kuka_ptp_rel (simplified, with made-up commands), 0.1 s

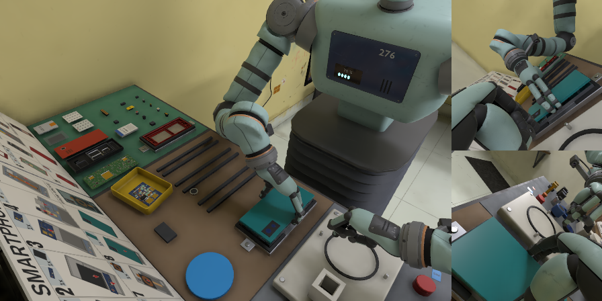R joints 44 17 -28 111 94 -114 9, 422 4 34, 0 0 -100, 1 100 0, 78, tips 13 -7 104, 18 83 105, 3 84 105. L joints 57 79 -60 117 148 -35 -61, 438 136 80, 2 -45 -89, -16 88 -44, 0, tips 18 -37 67, 15 -40 105, 5 -37 62. Torso joints 162. Base. Camera 804 197 537, -56 -52 -64, -69 73 1

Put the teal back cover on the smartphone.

R: PTP_REL {A1 -0.30, A2 -0.19, A3 -0.11, A4 -0.13, A5 -0.61, A6 0.29, A7 -0.19}
R: GRIP(62.7)
